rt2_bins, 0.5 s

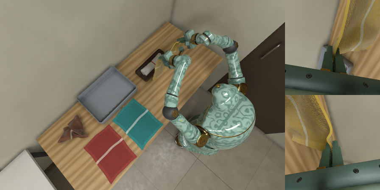R 696 -157 349, 76 7 -65, 65 -5 76, 3. L 690 44 350, 75 -5 -66, -66 -5 -75, 3. Base. Camera 379 514 1180, 25 -22 -94, -72 -70 -2

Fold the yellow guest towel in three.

0 102 126 91 122 149 129 255 103 131 92 133 148 128 254 128 128 128
